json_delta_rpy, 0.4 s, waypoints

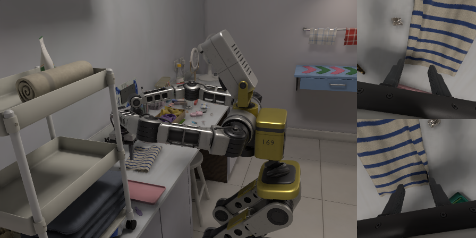R 570 -17 821, 0 0 -100, 99 12 0, 50. L 549 156 820, 1 0 -100, -99 -12 -1, 49. Base. Camera -159 1219 1492, 35 -86 -37, -93 -36 -6

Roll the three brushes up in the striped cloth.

{"right": {"position": {"x": -45.7, "y": 14.0, "z": 1.9}, "rotation": {"roll": 0.1, "pitch": 0.1, "yaw": 0.0}, "grip": 0.64}, "left": {"position": {"x": -41.1, "y": -22.9, "z": 1.7}, "grip": 0.64}}
